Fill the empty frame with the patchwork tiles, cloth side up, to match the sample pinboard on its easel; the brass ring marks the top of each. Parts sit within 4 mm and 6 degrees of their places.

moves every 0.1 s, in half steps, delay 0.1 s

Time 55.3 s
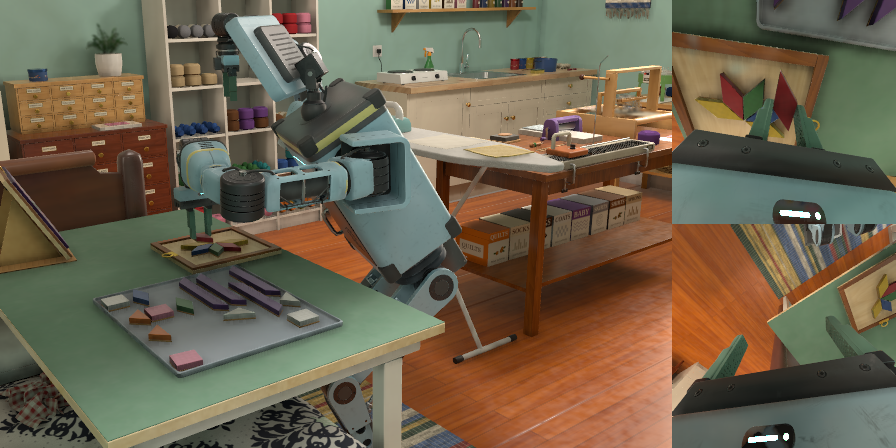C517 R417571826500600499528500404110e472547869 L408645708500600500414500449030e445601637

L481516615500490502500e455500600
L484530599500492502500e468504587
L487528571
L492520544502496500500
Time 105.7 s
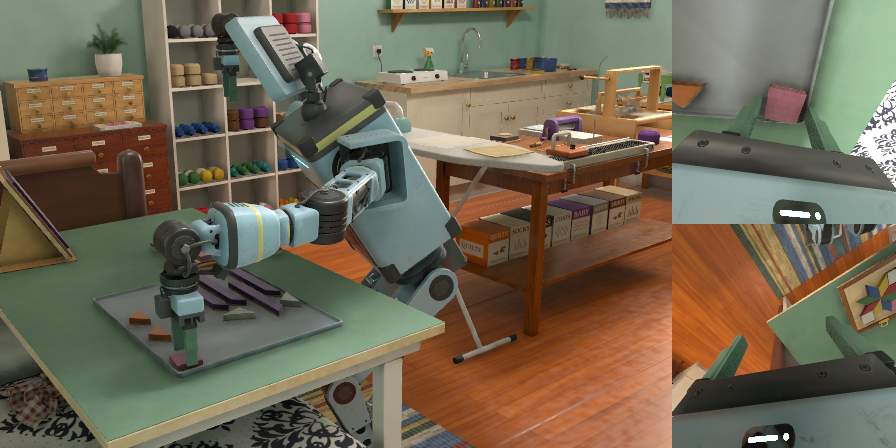C517 R417571825500600499528500404110e472547869 L424657560500600500547500412062e488604604

hold
L500500500500500500483
hold
hold
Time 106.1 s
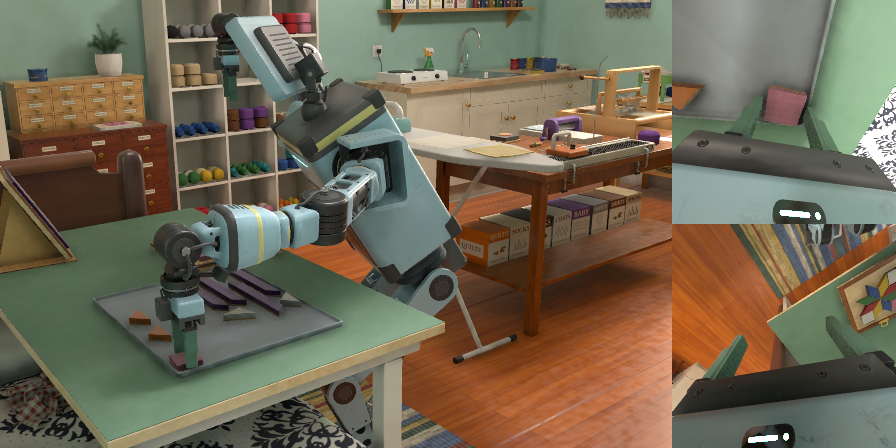C517 R417571826500600499528499404110e472547869 L424659560500600500547500412051e488604604

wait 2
L500500500500500500497
L500498500500500498497
L498482500
L498466504
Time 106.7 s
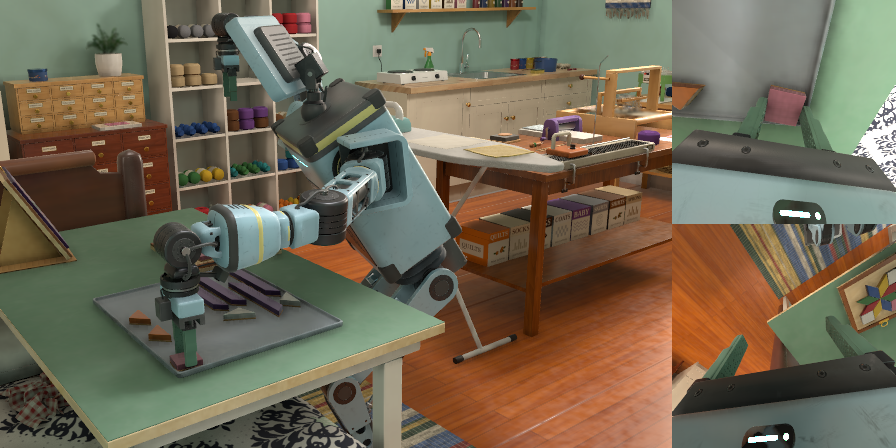C517 R417571825500600499528500404110e472547869 L424658560500600500547500412047e488604604

L499460522
L500460546
L499458576500498500500
L497458602
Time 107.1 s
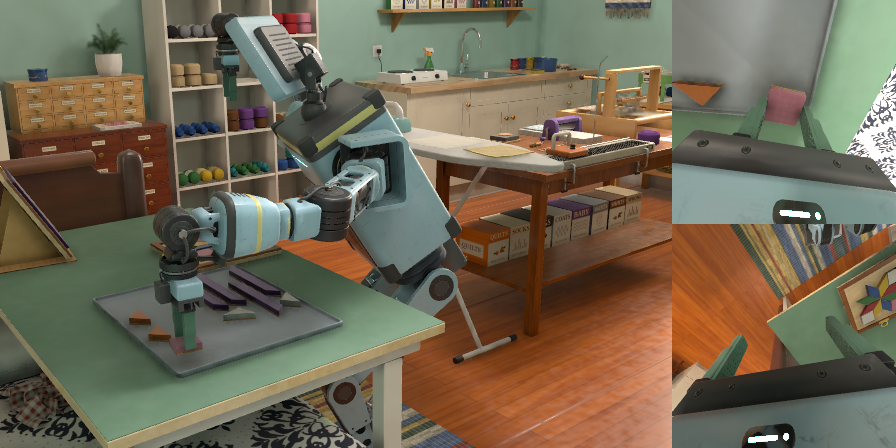C517 R417571825500600499528500404110e472547869 L424651565501600500547499412047e491601603

L497472620500498500500e538494492
L496490628e526498495
L496500632502496500500e514498497
L496502632
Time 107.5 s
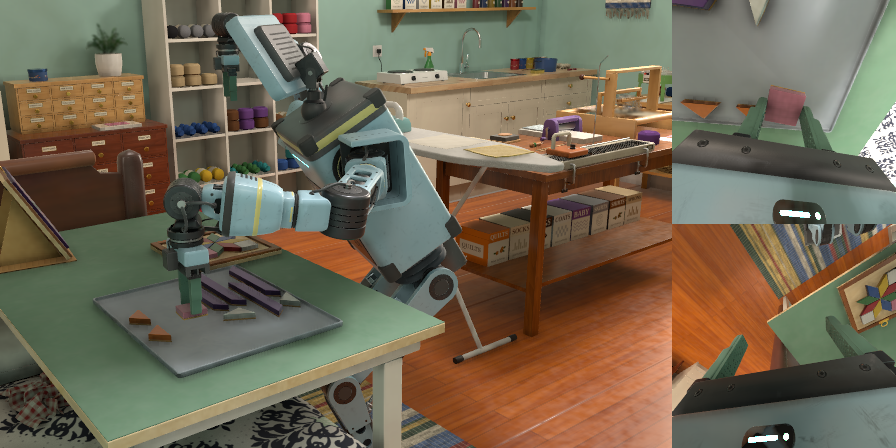C517 R417570826500600499528500404110e472547869 L423644590500600499548499412047e498600601

L496502632
L494500634502498500500
L494500634502496500500
L494500634e453502512
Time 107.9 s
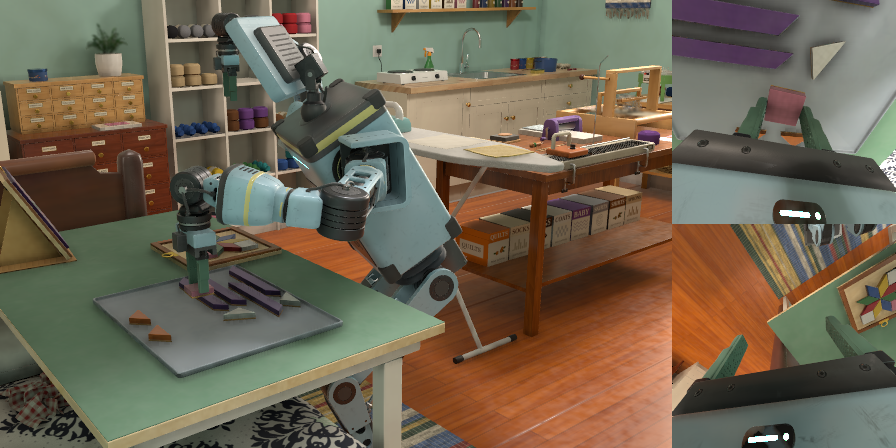C517 R417570825500600499528500404110e472547869 L422645618500600499550499413047e497601602

L496502632502498498500e443498517
L496502632502498498500e437498521
L496502632502496500500
L496500632
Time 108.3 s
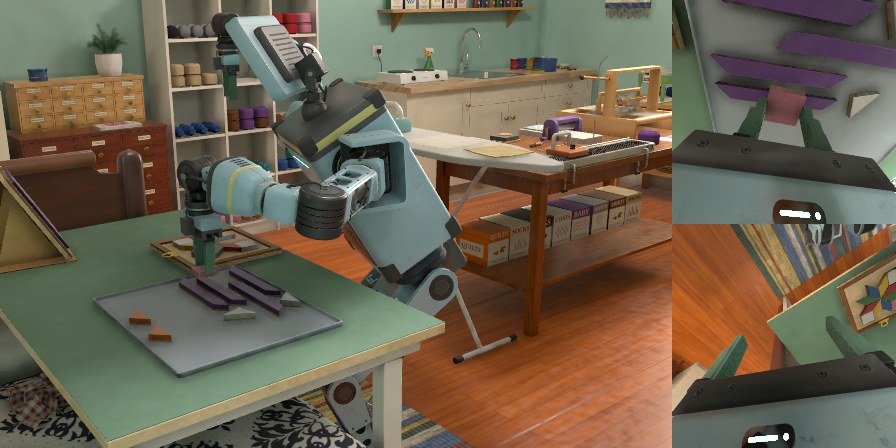C517 R417570825500600499528500404110e472547869 L421644642500600499552499414047e485601605

L494498632502498500500
L494500630502498500500e411498556
L496500630e413494562
L496500632500498500500
